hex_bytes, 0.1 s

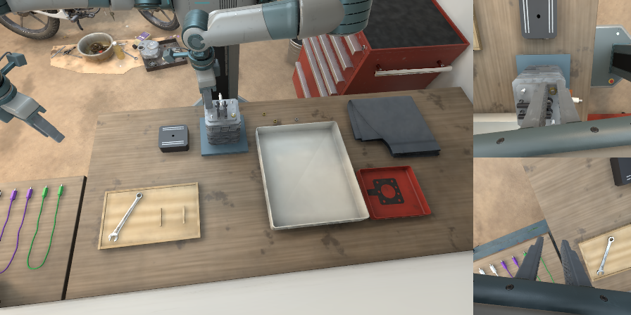R -513 587 355, 0 100 0, 91 0 -41, 33. L -83 630 514, 0 100 0, -24 0 97, 18. Base. Camera 813, 2 90 44, 100 -2 0

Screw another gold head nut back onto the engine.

800800800800800800BDB8007F58007F97F66A9DBE800800800
